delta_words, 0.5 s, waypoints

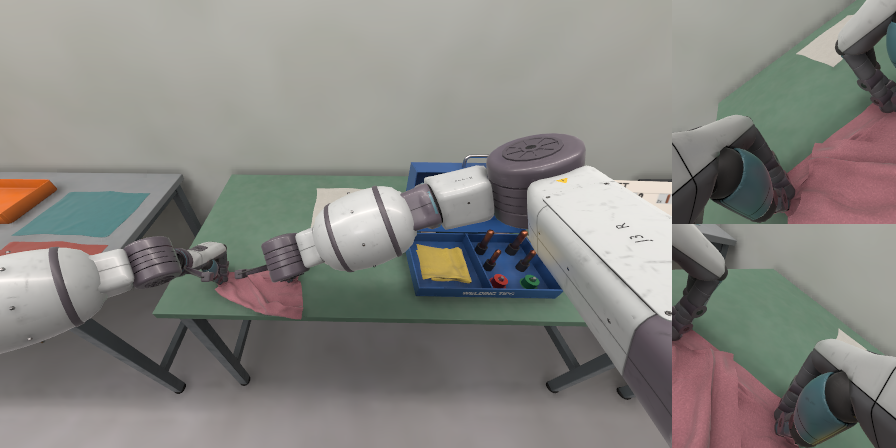R -141 626 433, 0 100 0, -16 0 99, 0, tips 19 50 154, 26 62 154, 6 59 153. L -332 626 424, -1 100 0, -10 0 -100, 0, tips 15 -52 153, 27 -60 154, 6 -63 155. Base. Head 0 44. Camera 647, 0 69 72, 100 0 0

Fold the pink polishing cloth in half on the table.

R up 18 tipaway 0t506526490i503482492m500495498 L up 18 away 1 tipaway 0 open 1t509475490i501515493m501510495 B500500500
